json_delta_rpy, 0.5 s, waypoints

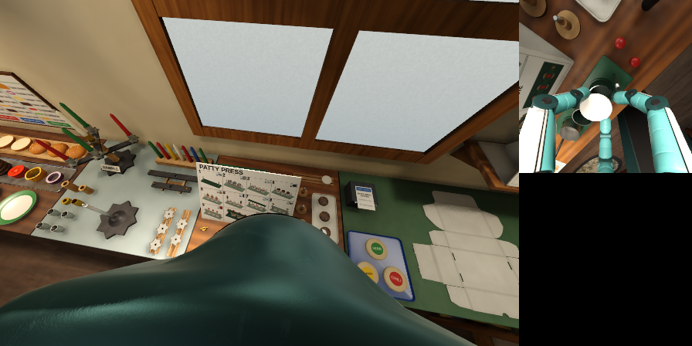R 196 -102 123, 1 -1 -100, -99 -13 0, 47, tips 0 -36 153, 20 11 149, -32 18 152. Base. Camera 96 12 838, 50 9 -86, 17 -99 0

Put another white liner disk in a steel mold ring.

{"arm": {"position": {"x": -13.3, "y": 7.6, "z": -40.2}, "rotation": {"roll": 0.4, "pitch": 0.6, "yaw": 0.5}, "grip": 0.22, "thumb": {"thumb_x": 0.0, "thumb_y": 9.8, "thumb_z": -2.4}, "index": {"index_x": 0.3, "index_y": -0.1, "index_z": -0.8}, "middle": {"middle_x": 12.7, "middle_y": -6.8, "middle_z": -3.8}}}
